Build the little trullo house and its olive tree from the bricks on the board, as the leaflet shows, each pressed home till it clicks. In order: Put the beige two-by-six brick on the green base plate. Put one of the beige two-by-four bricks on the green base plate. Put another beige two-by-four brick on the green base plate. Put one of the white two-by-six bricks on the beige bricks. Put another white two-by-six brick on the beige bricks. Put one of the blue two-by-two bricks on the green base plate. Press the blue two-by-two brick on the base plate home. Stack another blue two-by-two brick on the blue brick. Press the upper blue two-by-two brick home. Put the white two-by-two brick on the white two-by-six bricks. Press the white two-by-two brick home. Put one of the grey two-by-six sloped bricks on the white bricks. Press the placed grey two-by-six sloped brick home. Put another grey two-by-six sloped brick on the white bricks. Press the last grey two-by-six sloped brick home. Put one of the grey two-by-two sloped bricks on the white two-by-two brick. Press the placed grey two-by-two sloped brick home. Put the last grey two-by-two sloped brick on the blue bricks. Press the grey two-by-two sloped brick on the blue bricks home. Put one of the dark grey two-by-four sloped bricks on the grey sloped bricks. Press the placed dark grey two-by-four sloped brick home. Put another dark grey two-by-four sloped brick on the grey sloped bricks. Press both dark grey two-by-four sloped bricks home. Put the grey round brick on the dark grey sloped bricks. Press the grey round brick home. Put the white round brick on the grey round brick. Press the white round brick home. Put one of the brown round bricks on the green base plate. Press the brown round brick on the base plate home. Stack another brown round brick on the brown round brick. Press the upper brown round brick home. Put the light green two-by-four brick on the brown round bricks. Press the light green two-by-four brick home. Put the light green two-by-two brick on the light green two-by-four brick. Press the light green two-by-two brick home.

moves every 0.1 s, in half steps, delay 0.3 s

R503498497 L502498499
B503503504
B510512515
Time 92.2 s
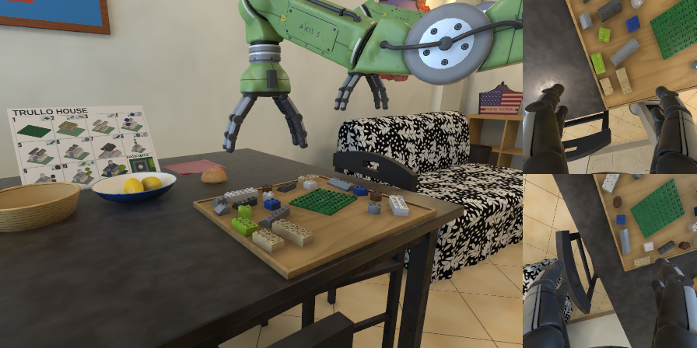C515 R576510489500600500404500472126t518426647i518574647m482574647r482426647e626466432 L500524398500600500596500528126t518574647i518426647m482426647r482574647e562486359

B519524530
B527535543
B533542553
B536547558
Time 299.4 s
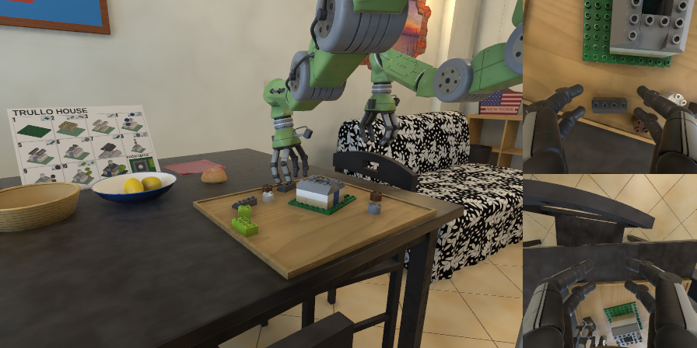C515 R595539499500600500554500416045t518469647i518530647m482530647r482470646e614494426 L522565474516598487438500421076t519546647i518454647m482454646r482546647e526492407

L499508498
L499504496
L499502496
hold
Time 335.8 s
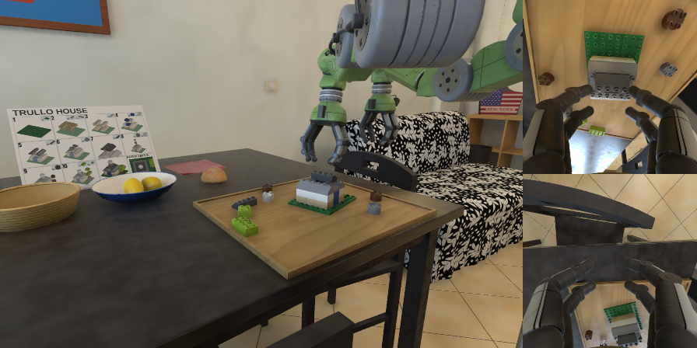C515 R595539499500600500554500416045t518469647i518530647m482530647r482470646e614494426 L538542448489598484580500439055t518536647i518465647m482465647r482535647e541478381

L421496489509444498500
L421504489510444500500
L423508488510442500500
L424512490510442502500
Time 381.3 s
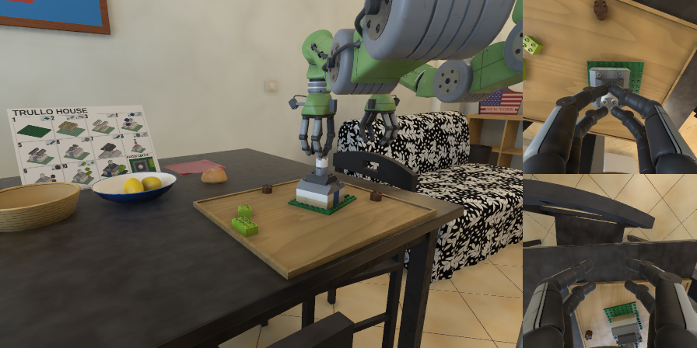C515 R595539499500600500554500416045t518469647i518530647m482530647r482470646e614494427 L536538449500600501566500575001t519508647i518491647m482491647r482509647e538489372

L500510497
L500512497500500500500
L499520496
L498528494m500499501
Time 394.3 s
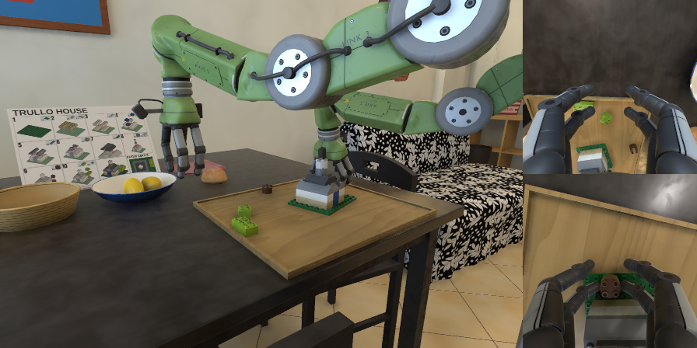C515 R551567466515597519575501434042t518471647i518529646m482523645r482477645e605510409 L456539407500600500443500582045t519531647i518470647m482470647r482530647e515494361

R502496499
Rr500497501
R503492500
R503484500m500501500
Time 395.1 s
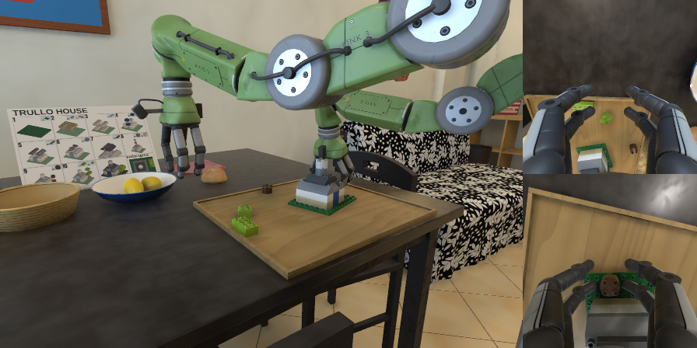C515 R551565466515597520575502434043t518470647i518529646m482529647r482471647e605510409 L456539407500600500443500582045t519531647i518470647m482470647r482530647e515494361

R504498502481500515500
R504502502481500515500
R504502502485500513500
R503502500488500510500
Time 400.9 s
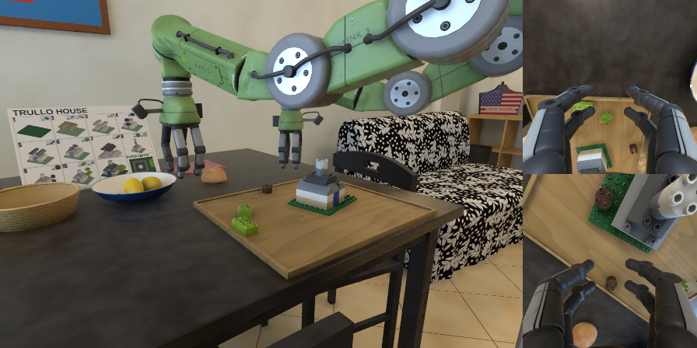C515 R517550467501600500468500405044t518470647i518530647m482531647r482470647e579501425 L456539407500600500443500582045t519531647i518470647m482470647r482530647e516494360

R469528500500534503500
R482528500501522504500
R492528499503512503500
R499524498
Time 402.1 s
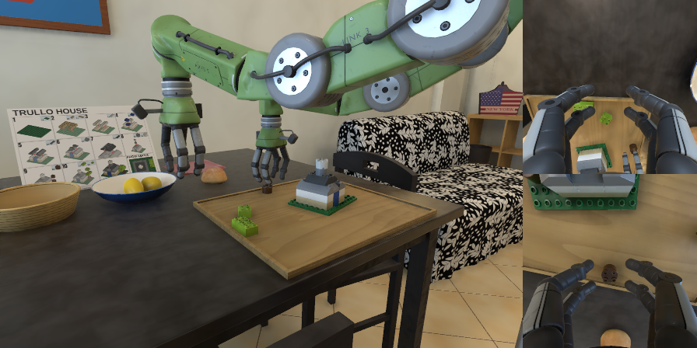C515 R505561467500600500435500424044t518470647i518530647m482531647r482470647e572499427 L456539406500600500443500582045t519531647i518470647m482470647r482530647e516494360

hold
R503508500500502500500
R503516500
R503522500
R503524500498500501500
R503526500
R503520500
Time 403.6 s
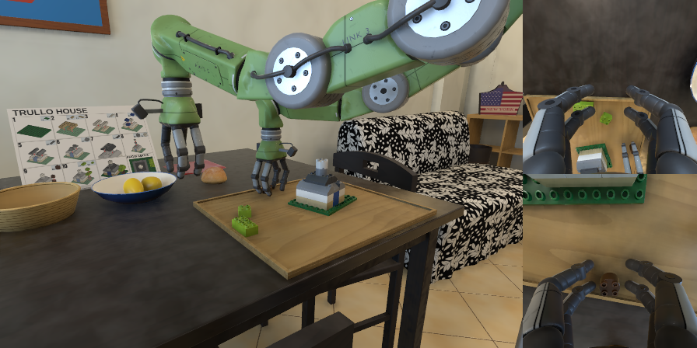C515 R505570467500600500434500425044t518470647i518530647m482531647r482470647e571500427 L456539406500600500443500582045t519531647i518470647m482470647r482530647e516494360

R504498499
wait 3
Rt500506500i500495500m500494500r500505500
Rm500490500
Rt500506500i500495500m500495500r500505500
Rt500505500i500495500m500495500r500505500
Ri500495500m500497500r500505500
Rt500504499i500496499m500495499r500505499
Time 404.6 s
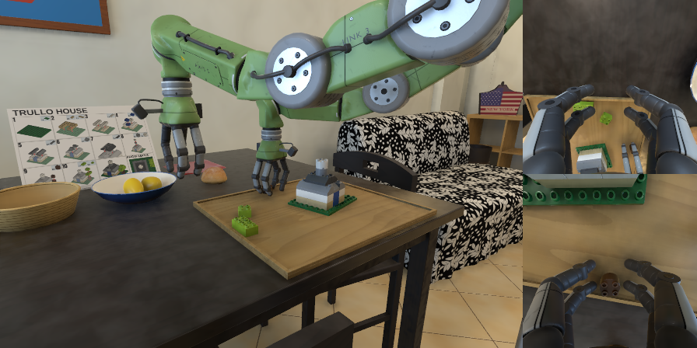C515 R505570467500600500434500425035t518475647i518527647m482525647r482473647e571500427 L456539406500600500443500582045t519531647i518470647m482470647r482530647e516494360

Rt500512495i500484494m500483494r500516494
Rt500501500i500498500m500498500r500503500
Rt500498501
hold
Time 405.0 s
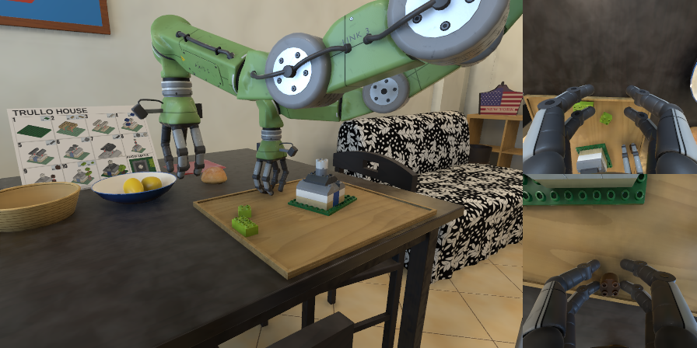C515 R505570467500600500434500425027t518479647i518522646m482522647r482477647e571500427 L456539406500600500443500582045t519531647i518470647m482470647r482530647e516494360

Rm500498500r500504500
Rt500499500
Rm500497499r500505499
Ri500501500m500496499
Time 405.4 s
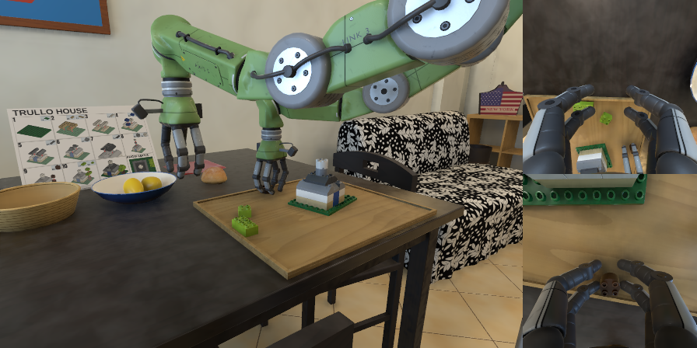C515 R505570467500600500434500425024t518480647i518520646m482523647r482478647e571500427 L456539406500600500443500582045t519531647i518470647m482470647r482530647e516494360

R503492500
R503482500m500495499
R507466499500496500500r500505498
R517450499500488500500r500506498
R530442499500474500500
R544444497500458500500m500494498
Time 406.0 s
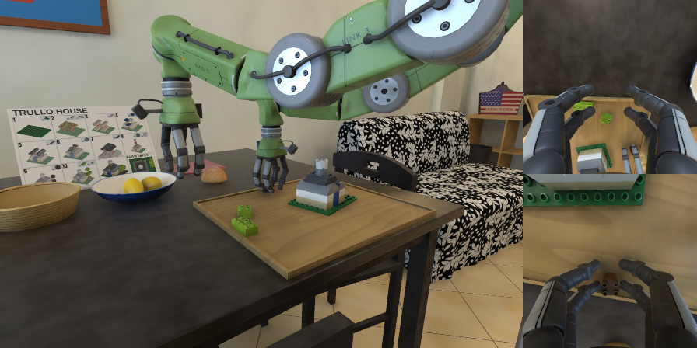C515 R506568467500600500434500424025t518480647i518520646m482522647r482478647e572500427 L456539406500600500443500582045t519531647i518470647m482470647r482530647e516494360

R556452498499448498500
R561462499500444497500m500493498r500506498
R561470499500442497500
R563476498499442498500m500493498
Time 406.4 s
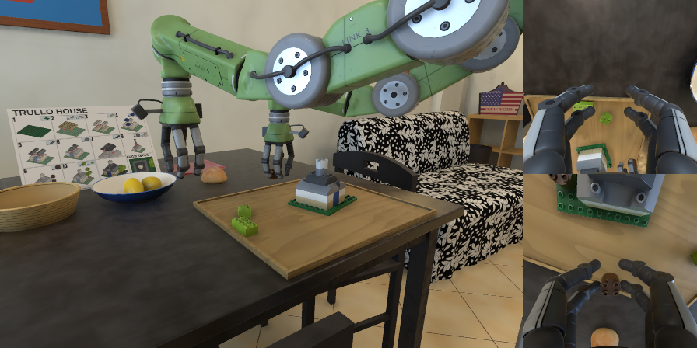C515 R512556467499600500453500412025t518480647i518521646m482522647r482478647e576502425 L456539406500600500443500582045t519531647i518470647m482470647r482530647e516494360

R563480498499442498500r500507498
R563486498499442498500m500492498
R564490499499440498500
R564492499500440497500
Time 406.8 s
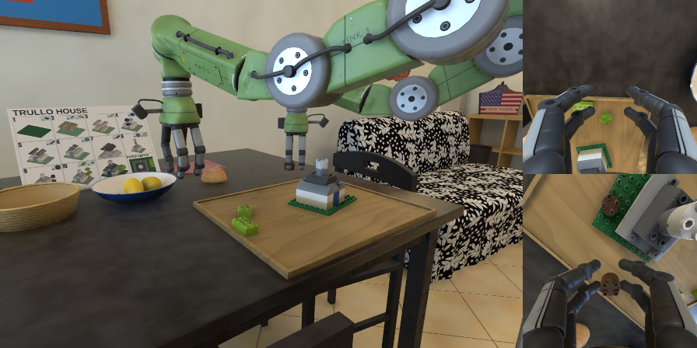C515 R525550466499600500493500400025t518480647i518521646m482522647r482478647e585504423 L456539406500600500443500582045t519531647i518470647m482470647r482530647e515494360

R561496499500442497500r500508498
R560500497499442498500m500491497
R557506497500446500500
R553512498500452500500
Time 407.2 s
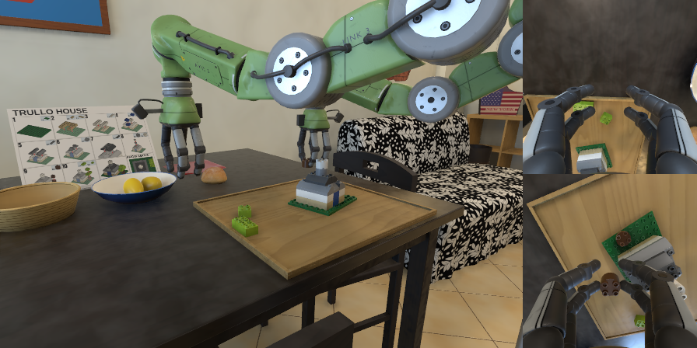C515 R539548466500600500540500408025t518480647i518521646m482522647r482478647e597504418 L456539406500600500443500582045t519531647i518470647m482470647r482530647e515494360

R543520499499462498500
R530530499499472498500e518502488 Le498502501
R517534499502484499500m500491497r500509497
R509534498
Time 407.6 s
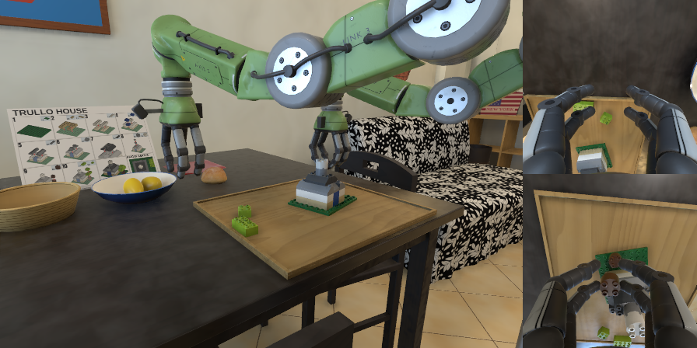C515 R550551466500600500569500428025t518480647i518521646m482521647r482478647e604505414 L456539406500600500443500582045t519531647i518470647m482470647r482530647e515494360

R502528499500498500500r500510497
R502520499m500490497
R502512499m500490498
R502508499
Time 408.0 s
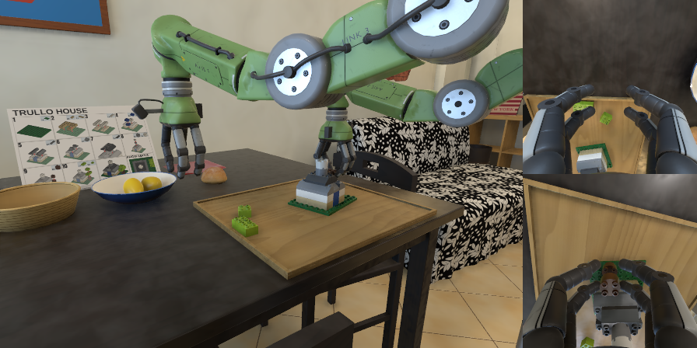C515 R552557465501600500574499433025t518480647i518521646m482521646r482478647e606506412 L456539407500600500443500582045t519531647i518470647m482470647r482530647e515494361

R502504499r500511497
R502504499
Rm500489497
hold
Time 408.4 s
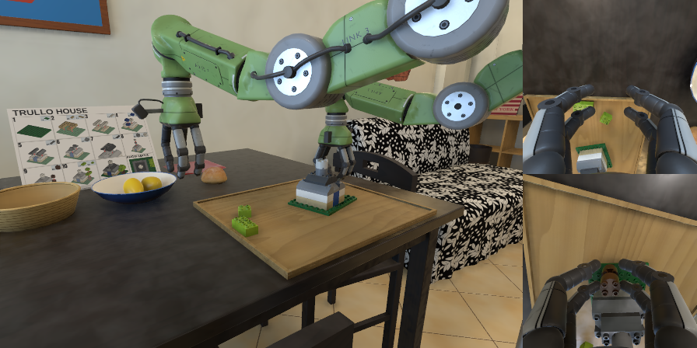C515 R552560465500600500574499433025t518480647i518521646m482521647r482478647e606508412 L456539407500600500443500582045t519531647i518470647m482470647r482530647e515494361

Rr500511497
hold
Rm500489496
Rm500488496r500512497
hold
R503502500
R503506500
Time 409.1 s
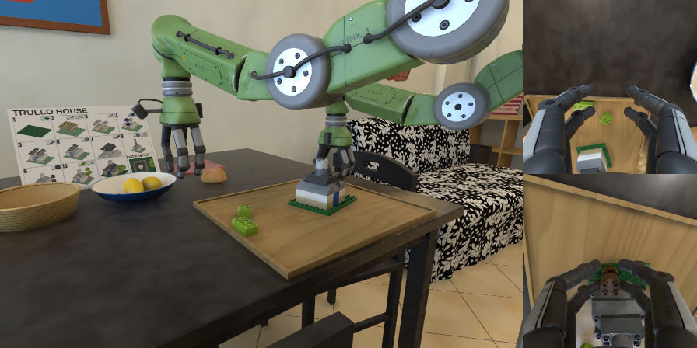C515 R552560465500600500574499433025t518480647i518521646m482521647r482479647e606508412 L456539407500600500443500582045t519531647i518470647m482470647r482530647e515494361

R503508500500502497500r500513496
R502506499m500488496
R502504499500500500500
hold
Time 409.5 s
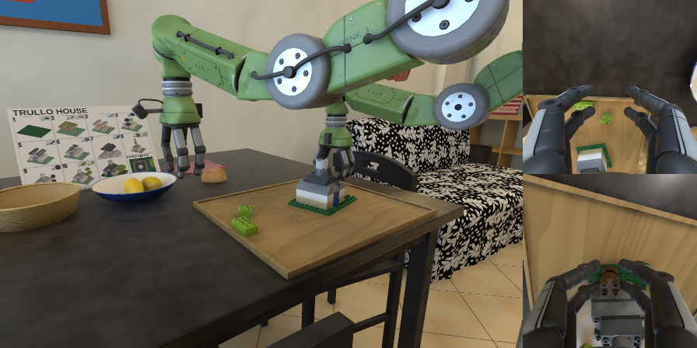C515 R552561466501600499574499433025t518480647i518521646m482521647r482478647e606508412 L456539407500600500443500582045t519531647i518470647m482470647r482530647e515494361

R502502499
R502502499r500514495
R502502499
hold
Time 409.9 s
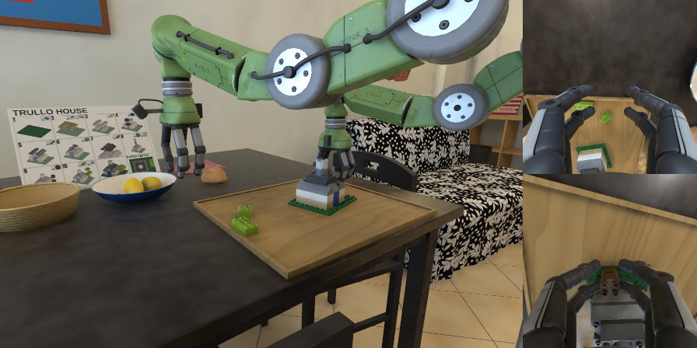C515 R552562466501600499574499433025t518480647i518521646m482521647r482478647e606508412 L456539407500600500443500582045t519531647i518470647m482470647r482530647e515494361

hold
Rm500487495
hold
hold
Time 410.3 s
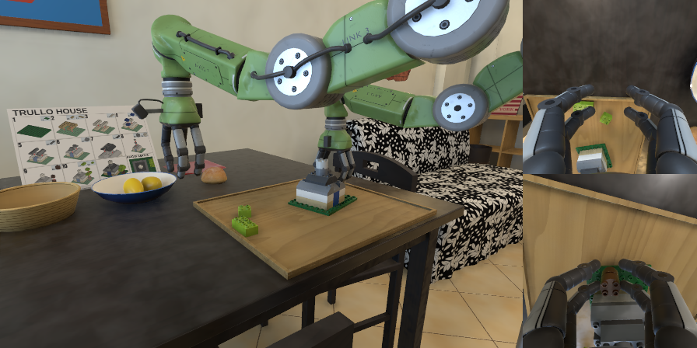C515 R552563466501600499574499433025t518480647i518521646m482521646r482479646e606509412 L456539407500600500443500582045t519531647i518470647m482470647r482530647e515494361

Rr500514495
hold
R502502499m500486496
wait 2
Rt500497500i500503500m500489496r500511496
R502500499t500491500i500509500m500495497r500505497
Rt500491500m500497497r500503497
Rm500498498r500501498
Rm500500499r500500499
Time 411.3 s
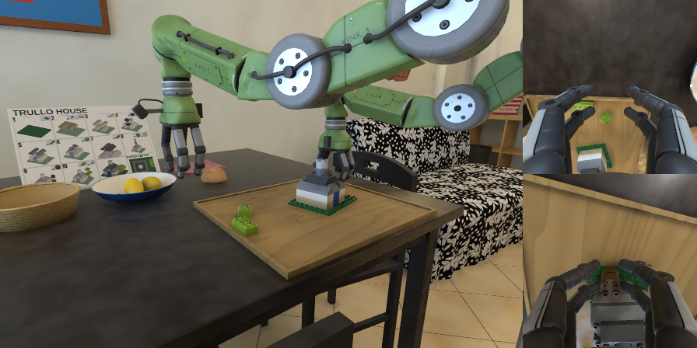C515 R552563466501600499574499433027t518478647i518522646m482522646r482479646e606509412 L456539406500600500443500582045t519531647i518470647m482470647r482530647e515494361

Rm500501499r500499499
Rm500502500r500498500
R500496500m500503500r500497500
Rm500505501r500496501
Rm500505502r500495502
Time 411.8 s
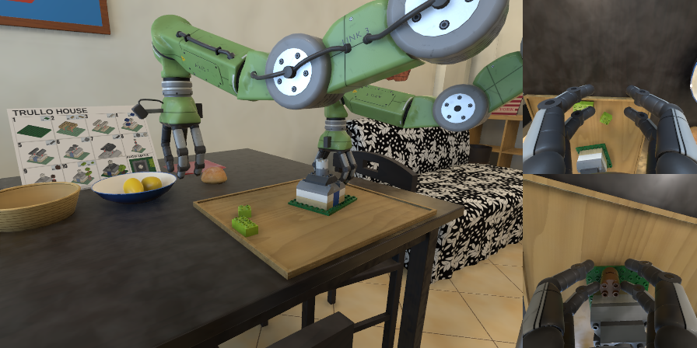C515 R552563465501600499574499433043t518470647i518529646m482523645r482477645e606509412 L456539407500600500443500582045t519531647i518470647m482470647r482530647e515494361

R503496500
R503488500
R503480497
R502474499r500499500
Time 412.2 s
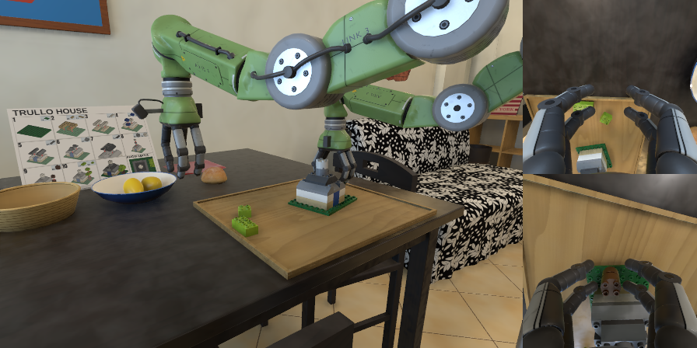C515 R552563466501600499574499433043t518470647i518529646m482528646r482472646e606508412 L456539407500600500443500582045t519531647i518470647m482470647r482530647e515494361

R502474499
R502484499501500502500
R503494497
R503498497501502502500
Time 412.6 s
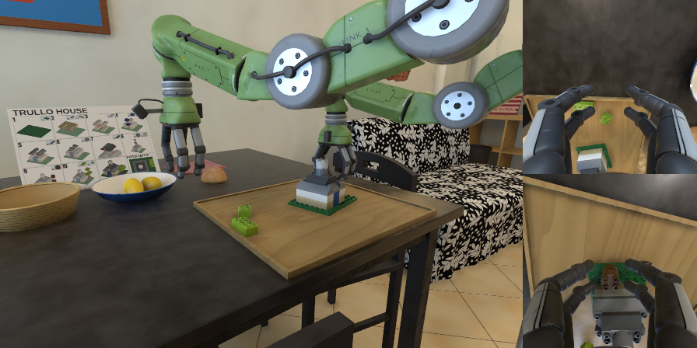C515 R552558466501600500574499433043t518470647i518529646m482529647r482471646e606507412 L456539406500600500443500582045t519531647i518470647m482470647r482530647e515494361

hold
R502500499
hold
hold
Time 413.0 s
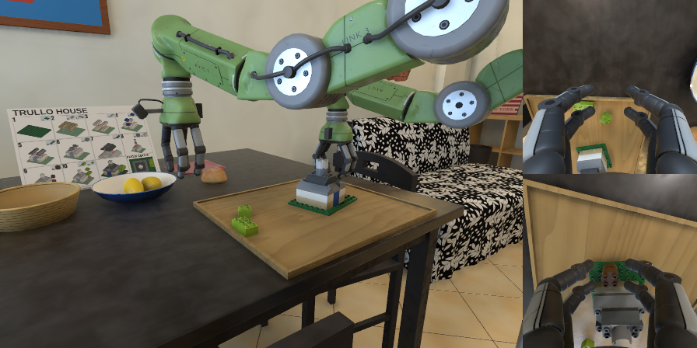C515 R552557465500600501573500432043t518470647i518529646m482529647r482471646e606507412 L456539407500600500443500582045t519531647i518470647m482470647r482530647e515494361

hold
Rt500519500i500490502m500490502r500510502
Rt500518501i500491502m500491502r500509502
Rt500519500i500490502m500490502r500510502
Ri500487499m500487499r500513499
Rt500504499i500486498m500487498r500514498
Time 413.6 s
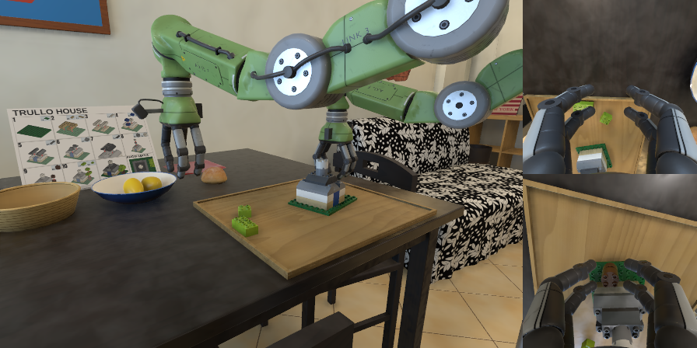C515 R552557465500600500573500432025t518483647i518524648m482524648r482476648e606507412 L456539407500600500443500582045t519531647i518470647m482470647r482530647e515494361

Ri500489498r500511498
hold
hold
hold
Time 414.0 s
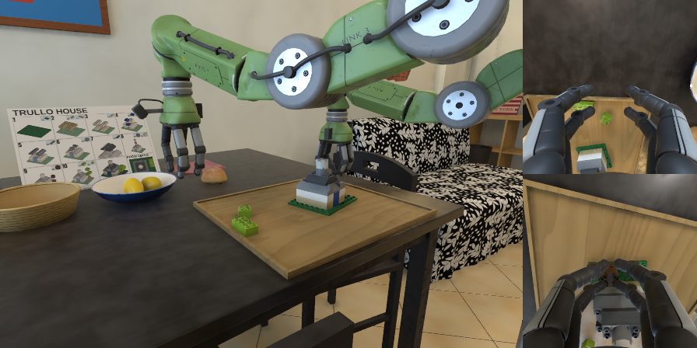C515 R552557465500600500573500432004t518492647i518512647m482512648r482488647e606507412 L456539407500600500443500582045t519531647i518470647m482470647r482530647e515494361

R502502499
R503506500500498503500
R503508500
R504512499m500499500
R503520497
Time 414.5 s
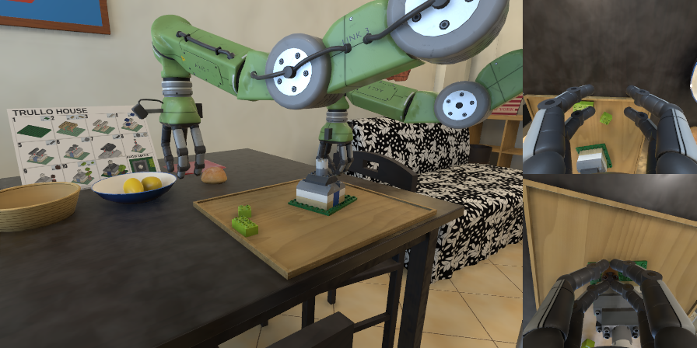C515 R552558465500600500574500432000t518492646i518508647m482509647r482492647e606507412 L456539407500600500443500582045t519531647i518470647m482470647r482530647e515494361

R505526496m500500501r500499501
R507530496m500501502r500498502
R509536495m500502503r500497503
Rr500496504
